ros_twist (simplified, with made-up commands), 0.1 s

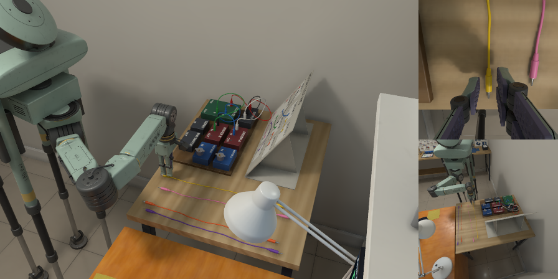R 505 197 47, 0 0 -100, 21 -98 0, 21. Base. Camera 1243 -664 1059, -43 66 -61, 84 54 0

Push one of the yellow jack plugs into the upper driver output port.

twist: {linear: {x: 0.000, y: 0.000, z: 0.000}, angular: {x: 0.00, y: 0.00, z: 0.00}}
gripper: {position: 0.021}
cmd_vel: {linear: {x: 0.000, y: 0.000}, angular: {z: 0.00}}
